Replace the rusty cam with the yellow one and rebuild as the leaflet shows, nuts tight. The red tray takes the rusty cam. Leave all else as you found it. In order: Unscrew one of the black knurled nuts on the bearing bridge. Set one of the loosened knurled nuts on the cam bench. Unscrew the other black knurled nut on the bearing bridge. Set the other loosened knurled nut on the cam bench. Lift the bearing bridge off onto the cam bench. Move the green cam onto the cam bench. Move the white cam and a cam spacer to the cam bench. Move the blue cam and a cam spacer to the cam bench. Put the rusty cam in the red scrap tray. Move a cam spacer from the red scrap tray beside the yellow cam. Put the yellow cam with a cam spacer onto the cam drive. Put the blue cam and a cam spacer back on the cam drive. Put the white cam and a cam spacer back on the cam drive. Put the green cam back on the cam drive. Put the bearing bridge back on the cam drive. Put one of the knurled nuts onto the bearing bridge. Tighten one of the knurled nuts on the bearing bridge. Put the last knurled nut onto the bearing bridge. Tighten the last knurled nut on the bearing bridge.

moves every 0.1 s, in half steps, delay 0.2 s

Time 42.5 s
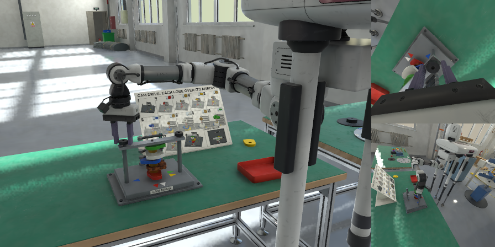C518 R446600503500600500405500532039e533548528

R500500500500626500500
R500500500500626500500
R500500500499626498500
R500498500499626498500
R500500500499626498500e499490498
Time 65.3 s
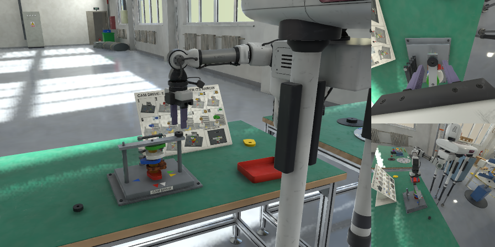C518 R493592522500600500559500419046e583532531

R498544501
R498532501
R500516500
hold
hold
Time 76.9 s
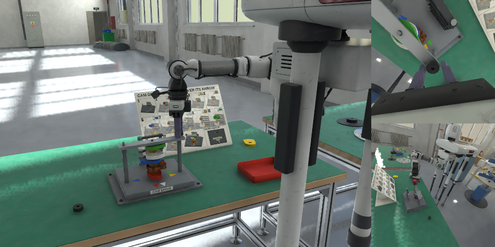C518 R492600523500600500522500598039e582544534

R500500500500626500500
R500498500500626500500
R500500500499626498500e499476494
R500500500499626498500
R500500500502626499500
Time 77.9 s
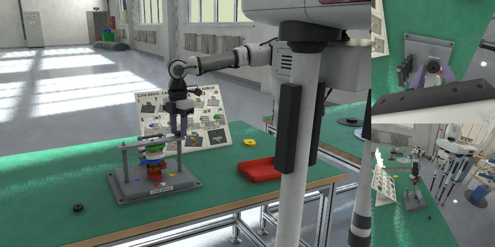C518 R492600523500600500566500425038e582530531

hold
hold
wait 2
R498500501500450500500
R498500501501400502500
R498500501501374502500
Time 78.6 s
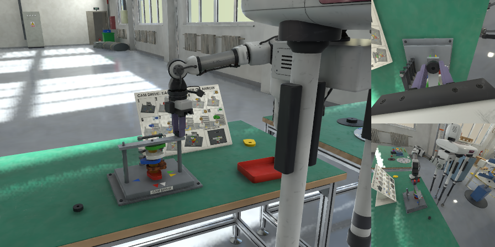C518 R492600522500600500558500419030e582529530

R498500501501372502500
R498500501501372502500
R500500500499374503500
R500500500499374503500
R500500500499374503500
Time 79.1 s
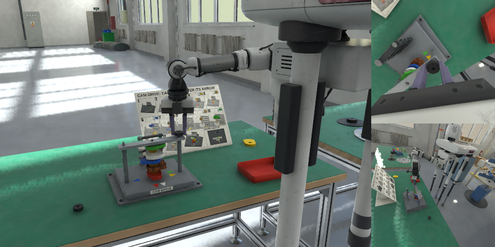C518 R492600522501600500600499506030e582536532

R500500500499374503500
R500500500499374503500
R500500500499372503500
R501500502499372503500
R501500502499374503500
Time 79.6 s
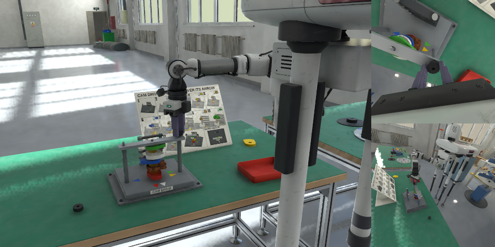C518 R492600522501600500539500592030e582542534

R501500502498374501500
R501500502498374501500
R501500502500374500500
R501500502500374500500
R501500502500374500500
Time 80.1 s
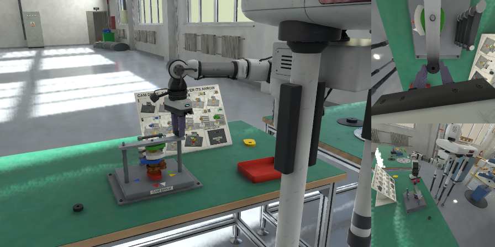C518 R492600522500600500433500575030e582548535

R501500502500374500500
R501500502498374501500
R501500502499374503500
R501500502499374503500
R501500502501372502500
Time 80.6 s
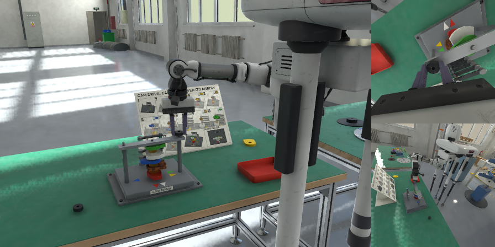C518 R492600522501600500404500473030e581552535

R499500503501380502510
R499500503499418503509
R499500503498468501500
R501500502500538500500
R501500502500594500500e502496499
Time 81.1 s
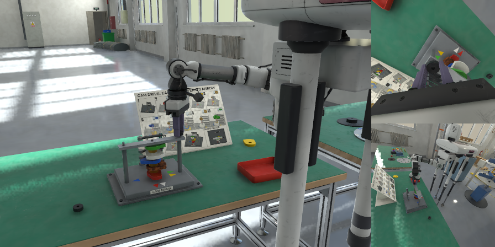C518 R492600522500600500472500404030e581555535

R500500500500622500500
R499500498500626500500
R500500500500626500500
R500500500500626500500e502492499
R500500500499626498500
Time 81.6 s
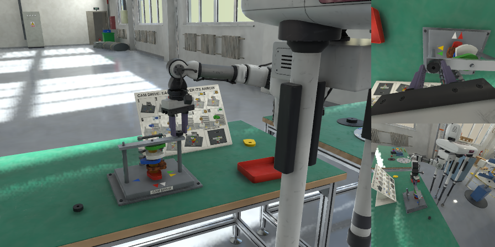C518 R492600523500600500422500438039e581553535

R499502498499626498500
R500500500499626498500
R500500500500626500500
R500500500502628499500
R500500500502626499500e501484497
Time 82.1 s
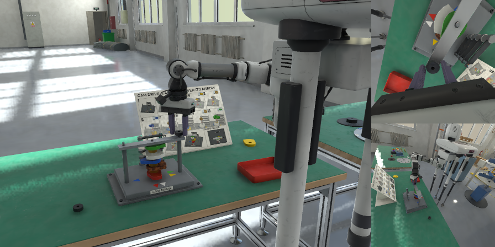C518 R492600522500600500415501553039e581549535

R500498500499626498500
R500500500500626500500
R500500500500626500500
R500500500500626500500
R500500500499628498500e498480496
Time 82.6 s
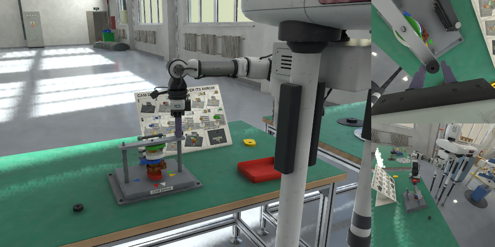C518 R492600523500600500511500599039e582544534

R500500500499628498500
R497500499500626500500
R500498500502626499500
R500500500499626498500e499474494
R500500500499626498500
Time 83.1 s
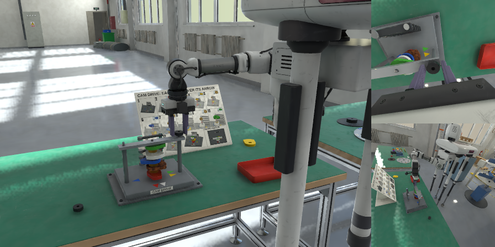C518 R492600523500600500594500533039e582538533

R500500500499626498500
R500498500502618499476e499472492
R500500500500582500500
R500502500500540500500
hold
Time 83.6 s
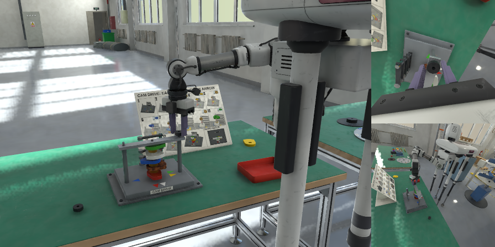C518 R492600523500600500572500431039e582530531

R500498500500502500500
hold
hold
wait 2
R498498501500450500500
R498498501501400502500
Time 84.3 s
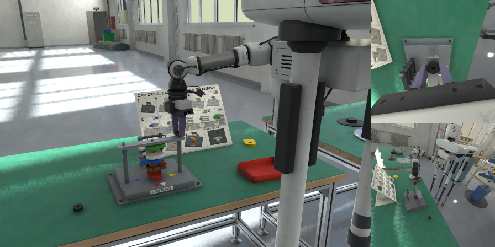C518 R492600522500600500559500419030e582530530

R498498501501376502500
R501498502501374502500
R501498502499374503500
R501498502499374503500
R500498500501374502500
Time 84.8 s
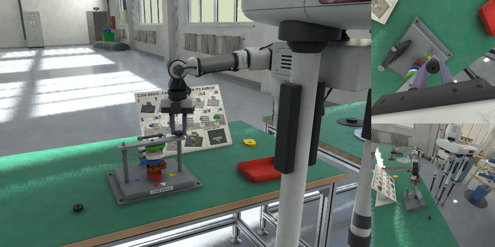C518 R492600522501600500600499495030e582535532

R500498500501374502500
R500498500499372503500
R501498502499372503500
R501498502499374503500
R501498502499374503500
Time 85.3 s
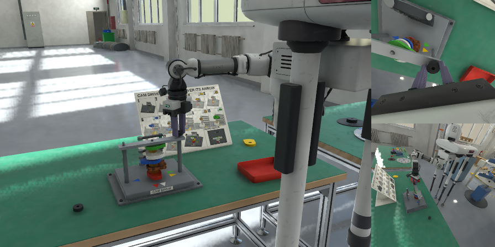C518 R492600522501600500548500588030e582541534

R500498500499374503500
R501498502498374501500
R501500502498374501500
R501500502498374501500
R501500502500374500500
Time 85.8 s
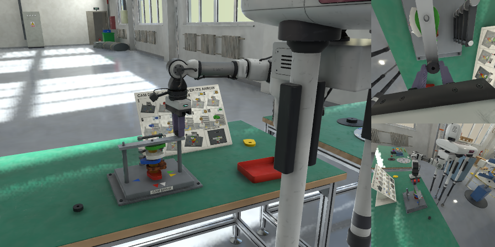C518 R492600522500600500442500582030e582547534

R501500502500372500500
R501500502500372500500
R501500502501374502500
R501500502499374503500
R501500502498374501500
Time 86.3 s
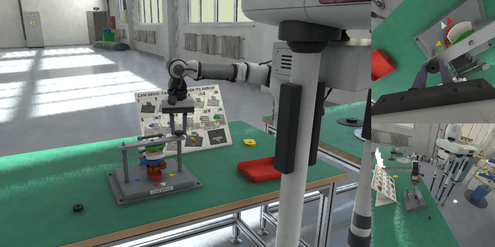C518 R492600522500600500401500483030e581551535

R501500502500374500500
R501500502501382502510
R501500502499418503509
R501500502498468501500
R501500502500536500500e500504500
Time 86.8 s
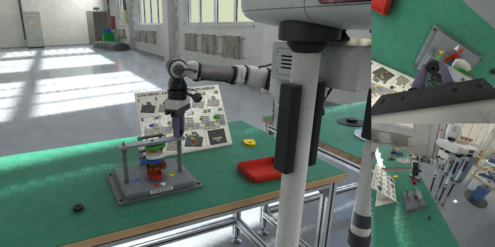C518 R492600522500600500468500405030e581555535

R500500500500592500500
R499500498500622500500
R500500500499628498500
R500500500499626498500
R500500500500626500500e502492499
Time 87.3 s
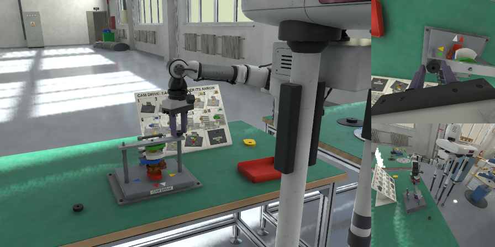C518 R492600523500600500422500438039e581554535

R502500499500626500500
R500500500499626498500
R500500500499626498500
R499500498500626500500
R500500500502626499500
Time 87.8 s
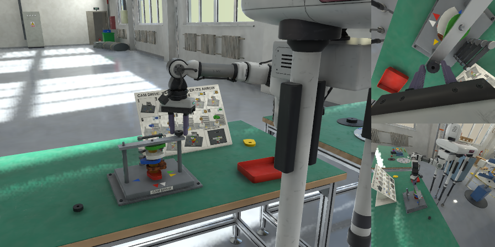C518 R492600523501600500410501543039e581551535

R500498500500626500500e501484497
R500500500499626498500
R500500500499626498500
R498500501500628500500
R500498500502628499500e503480497
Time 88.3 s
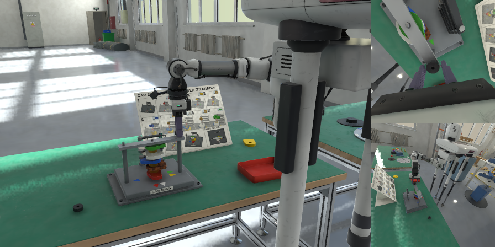C518 R492600523500600500500500600039e582546534

R500500500499626498500
R500500500499626498500
R500500500500626500500
R499500498502626499500
R500500500499626498500e499474494
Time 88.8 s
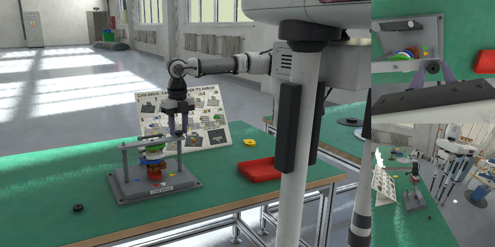C518 R492600523500600500590500543039e582540533

R500498500499626498500
R500500500500626500500
R500500500502620499476e499472492
R500500500500582500500
R500500500499540498500
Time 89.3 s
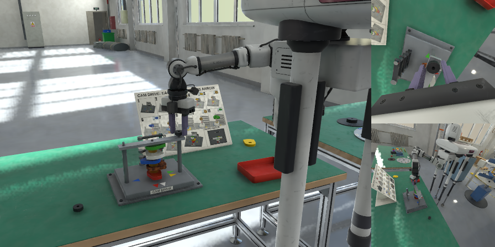C518 R492600523500600500579500438039e582532531

hold
R499500503500502500500
hold
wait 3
R501500502500450500500
R501500502500400500500
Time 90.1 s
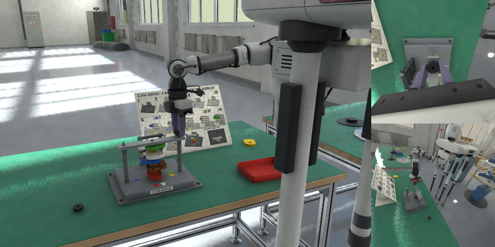C518 R492600522500600500558500419030e582530530

R501500502498374501500
R499500503499374503500
R499500503501374502500
R499500503501374502500
R499500503501372502500
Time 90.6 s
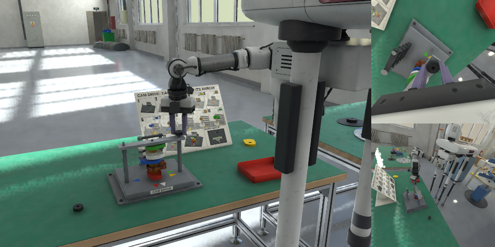C518 R492600522500600500599500483030e582535532

R499500503501372502500
R499500503499374503500
R499500503499374503500
R499500503499374503500
R501500502499372503500
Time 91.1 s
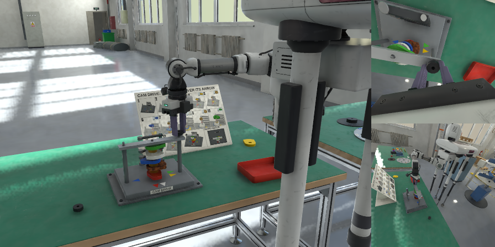C518 R492600522501600500558499581030e582541534

R501500502499372503500
R501500502499374503500
R500500500498374501500
R500500500498374501500
R501500502498372501500
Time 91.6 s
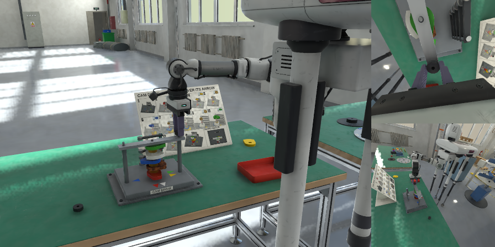C518 R492600522500600500452500588030e582547534

R501500502500372500500
R501500502500374500500e495524502
R500500500500374500500
R500498500498374501500
R500496500501374502500
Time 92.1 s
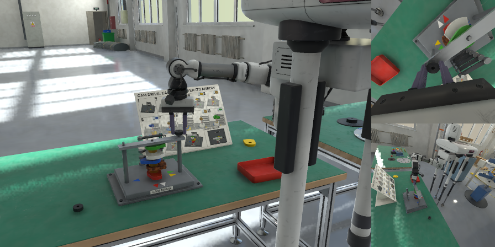C518 R492599523500600500400500494030e581552535

R500496500501374502500e504482498
R500496500500382500500e504472498
R500496500500424500500
R500498500500468500500
hold
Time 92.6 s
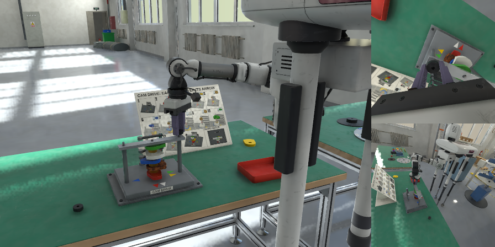C518 R492599523500600500460500408030e581551535

hold
R502480504500504500500
R504464514500512500500
R512472536500530500500
R522500558500550500500
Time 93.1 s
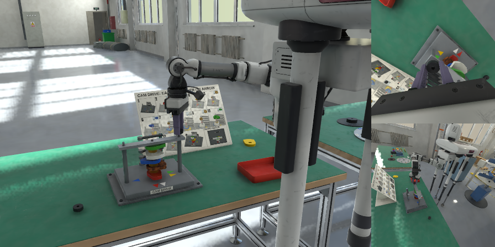C518 R492597523500600500472500404030e581550535

R529532584500568500500
R532556597500580500500
R534572601500584500500
R534580596501582502500
R531590589500574500500
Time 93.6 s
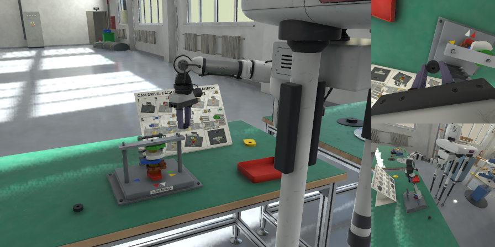C518 R498600539500600499432500427030e587551534

R528596582502568499500
R524604568502556499500
R518606551503544501500
R509590531503526501500
R504564514e495540498
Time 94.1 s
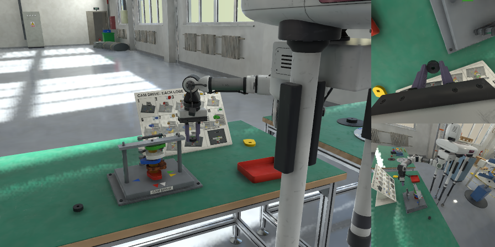C518 R505623561500600499402500482030e591561533

R500534504500502500500e499522498
Re497512499
hold
hold
R499518498
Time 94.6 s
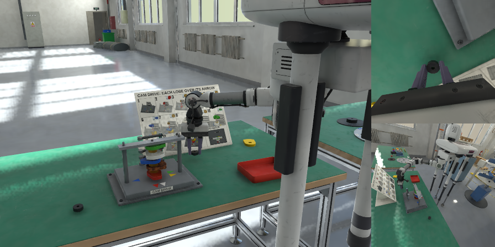C518 R507638565500600500400500494030e591569533

R500534500
R500534500
R500520500500500500516
hold
R500504500
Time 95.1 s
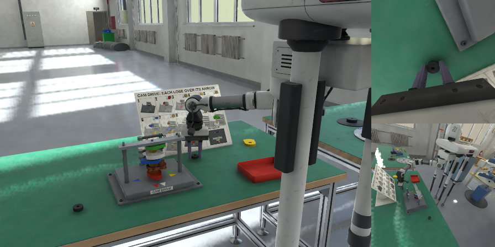C518 R507643565500600499400500494030e590572532

hold
hold
hold
hold
hold
R499472498
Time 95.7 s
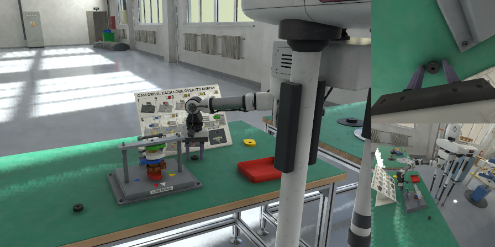C518 R507644565500600500400500494046e590572532

R498440496500502500500
R494402492500506500500
R487380482500512500500
R473370464500524500500
R460376445499536498500
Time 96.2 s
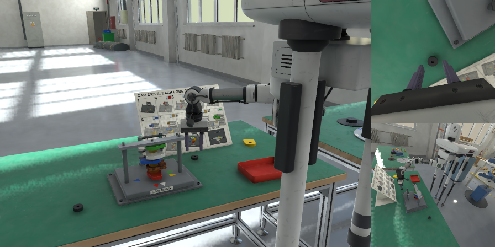C518 R506629564500600500400500497046e591567533

R448392427499548498500
R438406416499556498500
R432422406498564501500e446464507
R427434399498570501500
R421448393499574498500
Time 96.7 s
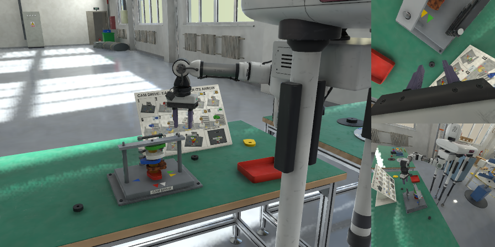C518 R494601547500600501406500535046e585551534

R421458391499574498500
R422476395500572500500
R431496404498566501500
R452522432498548501500
R472536462498528501500
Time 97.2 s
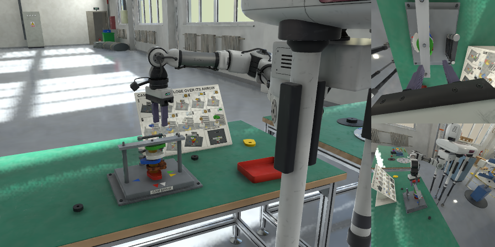C518 R476590523500600501441500581046e565541534

R490530487
hold
R500502500500500500500
hold
R500504500
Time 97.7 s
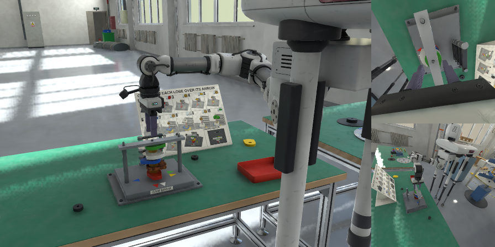C518 R469595513500600500461500592046e557541534

R501522502
R500542500500498500500
R500544500
R499532498500500500469
R500516500
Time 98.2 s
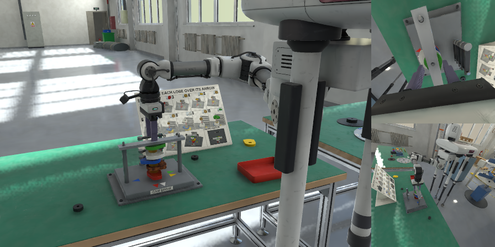C518 R469601513500600500461500592046e557543534

R500506500
hold
hold
hold
hold
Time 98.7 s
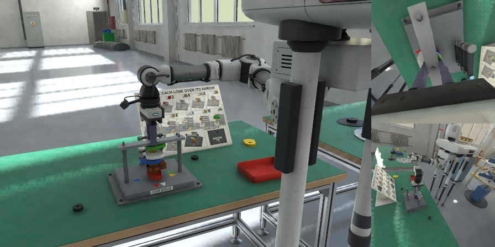C518 R469604513500600500461500592030e557545534

hold
R500474500
R498450496
R491432484
R481438467
R463470438
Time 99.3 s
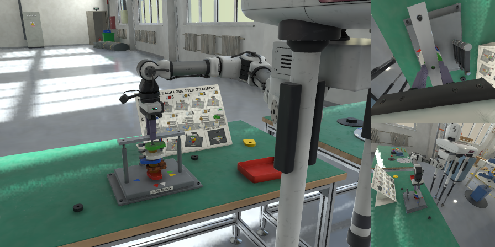C518 R469598512500600500461500592030e557543534

R447512412
R439544398
R439562398e409530477
R443572401
R444580404
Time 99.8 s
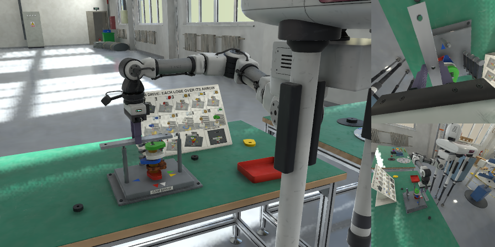C518 R457598493500600500461500592030e543540530

R447586410
R452594416
R458604431
R467608445
R480594465
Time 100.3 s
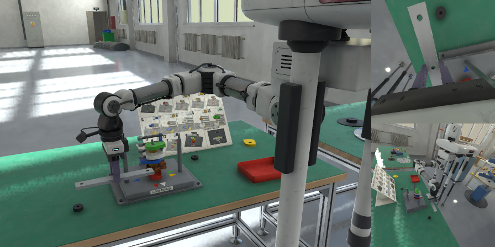C518 R444620469500600500461500592030e520550522

R491568484501502502500
R497536497
hold
R501500502
hold
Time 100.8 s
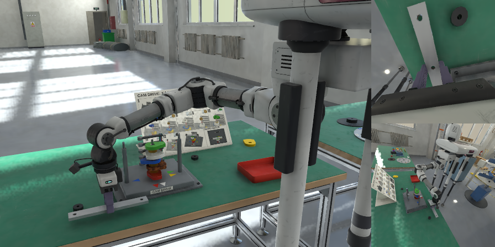C518 R440638463500600500462500592030e512560516

hold
hold
R500516500
R500534500
R500534500
R500520500500500500518
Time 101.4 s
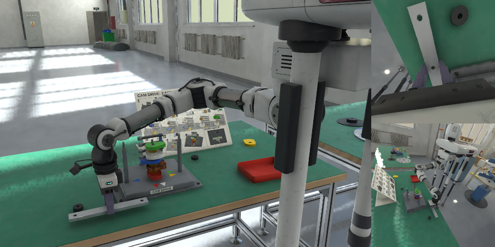C518 R441640463500600500462500592030e512561516

R500508500
R500504500
hold
hold
hold
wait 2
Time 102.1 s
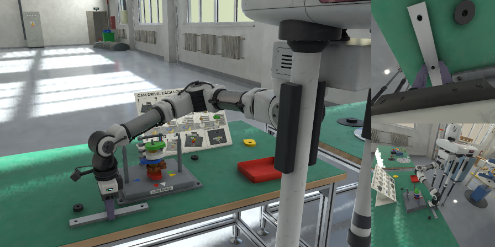C518 R440644463500600500462500592030e511564515

hold
hold
R500474500
R501442502
R504404505
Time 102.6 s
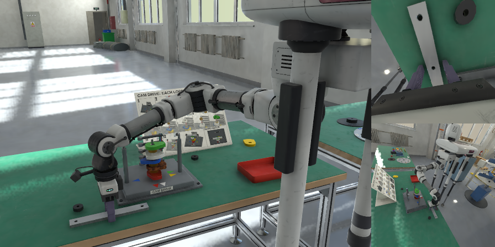C518 R440644463500600500462500592048e511564515

R508380512e516446512
R516370526
R524374540
R537384558
R546396574499498498523
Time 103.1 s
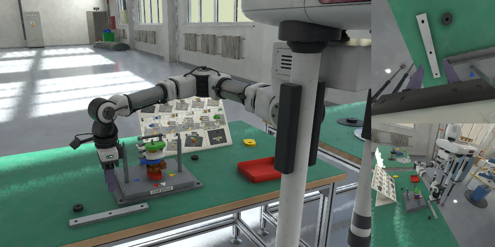C518 R443617467499600500462499592048e515552519

R554416592
R562436604
R566456613
R567474617
R565494611
